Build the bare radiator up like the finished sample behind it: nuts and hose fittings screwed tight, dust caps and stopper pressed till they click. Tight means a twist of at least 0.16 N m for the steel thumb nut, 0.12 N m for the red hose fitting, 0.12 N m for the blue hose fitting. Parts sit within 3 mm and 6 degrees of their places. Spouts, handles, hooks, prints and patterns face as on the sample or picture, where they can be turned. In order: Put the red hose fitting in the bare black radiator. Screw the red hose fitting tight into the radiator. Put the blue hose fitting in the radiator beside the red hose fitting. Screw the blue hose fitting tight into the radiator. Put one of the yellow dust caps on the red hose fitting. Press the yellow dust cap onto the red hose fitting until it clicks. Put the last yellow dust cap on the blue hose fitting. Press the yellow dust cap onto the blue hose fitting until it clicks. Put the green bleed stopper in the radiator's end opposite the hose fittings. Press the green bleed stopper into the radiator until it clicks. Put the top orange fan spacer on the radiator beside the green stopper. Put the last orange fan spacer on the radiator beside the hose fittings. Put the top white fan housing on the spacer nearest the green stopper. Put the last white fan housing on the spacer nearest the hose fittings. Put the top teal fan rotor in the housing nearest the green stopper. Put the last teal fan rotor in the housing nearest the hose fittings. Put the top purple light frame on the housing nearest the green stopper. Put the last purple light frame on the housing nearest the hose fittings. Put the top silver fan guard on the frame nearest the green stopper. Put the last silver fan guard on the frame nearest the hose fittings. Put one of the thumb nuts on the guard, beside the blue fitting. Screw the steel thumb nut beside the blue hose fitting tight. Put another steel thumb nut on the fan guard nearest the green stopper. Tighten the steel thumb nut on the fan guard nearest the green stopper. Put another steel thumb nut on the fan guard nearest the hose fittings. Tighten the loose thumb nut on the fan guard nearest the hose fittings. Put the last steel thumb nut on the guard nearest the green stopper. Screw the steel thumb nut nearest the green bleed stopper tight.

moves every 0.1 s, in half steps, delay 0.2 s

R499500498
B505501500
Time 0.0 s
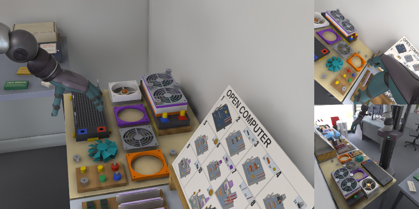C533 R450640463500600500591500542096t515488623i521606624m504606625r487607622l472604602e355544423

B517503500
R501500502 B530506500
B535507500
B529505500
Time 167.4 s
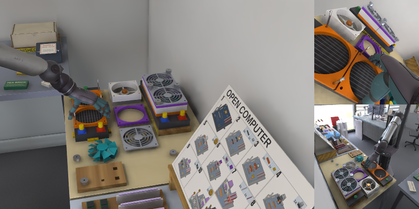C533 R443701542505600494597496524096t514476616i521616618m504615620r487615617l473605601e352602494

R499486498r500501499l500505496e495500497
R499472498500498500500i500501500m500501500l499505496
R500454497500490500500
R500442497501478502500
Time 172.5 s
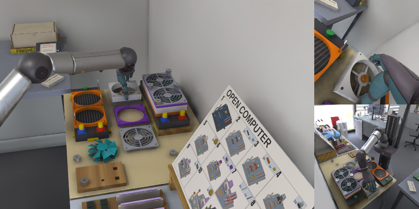C533 R472700589508600504476498597096t515477617i521614619m504612622r487612619l472608599e412632505

Rt500512504i500494502m500497500r500496501
R500492497t500509503i500493503
R499480498i500492503m500497501l500499501
R499458498t498506502r501495502
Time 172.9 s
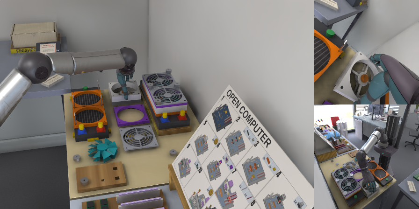C533 R472700589508600504476498597096t516481619i521613619m504613621r487612619l472607601e412632505

R499434498t496506502
R496410495502504499500
R492392493501508502500r500494502
R483392491501520502500e461456492
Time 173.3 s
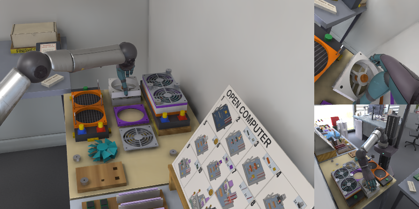C533 R472695589508600504476498597096t516481619i521613620m504613621r487612620l472606601e411631504

R470416485500530503500
R462448481501540502500
R458474479501546502500
R457488478500548500500
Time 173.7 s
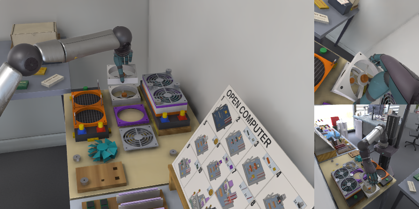C533 R469678588507600504488497599096t515481619i521613620m504613621r487612620l472606601e406624503

R457494478498548501500
R457496478498548501500t497506501i500492503r501493502
R457496478500548503500
R457496478500548500500
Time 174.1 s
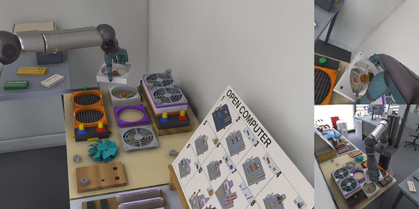C533 R462676585507600502515497599096t515481619i521613620m504613621r487612620l472606601e393613499

R457494478500548500500
R458494479500548500500
R458494479500548500500
R458496479500548500500
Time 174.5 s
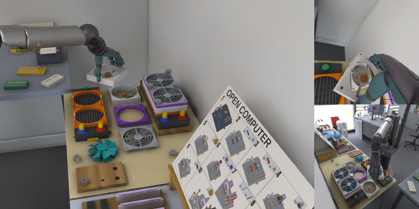C533 R455675581507600499541498591096t515481619i521613620m504612621r487611620l472606601e381607497

R457496478499548498500
R457496478499548498500
R458496479497548500500
R458496479499548498500
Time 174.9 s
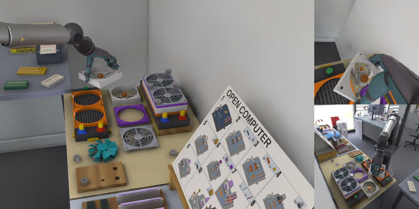C533 R449675578506600497564498576096t515481619i521613620m504612621r487611620l472606601e369604497

R458496479499548498500e429508520
R458498479499548498500
R460502481499550498500
R465508484499548498500
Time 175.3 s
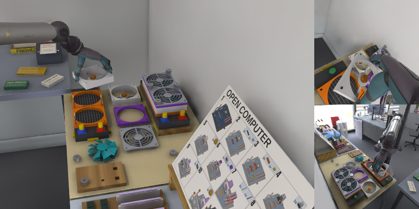C533 R442675575506600495583498556096t515481619i521613620m504612621r487611620l472606601e357604498

R473514488499544498500t498505501i500492503
R481518489499536498500
R489520493499528498500
R495516494499518498500
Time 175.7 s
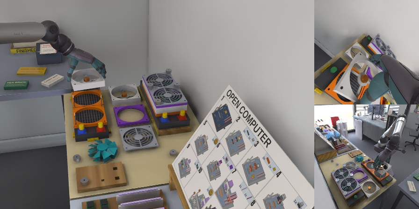C533 R437676573505600493594498535096t515481619i521613620m504612621r487611620l472606601e347607502

hold
R500502497500504500500
hold
R499498498
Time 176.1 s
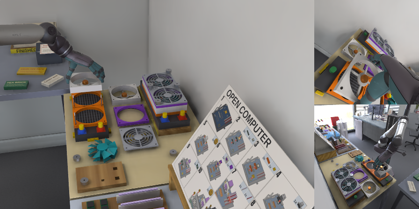C533 R436680572505600492597497523096t515480618i521612620m504612622r487611620l472606601e344610506

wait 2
R500506497503498500500
R500514497503496500500
R500520497503496500500
R499524496
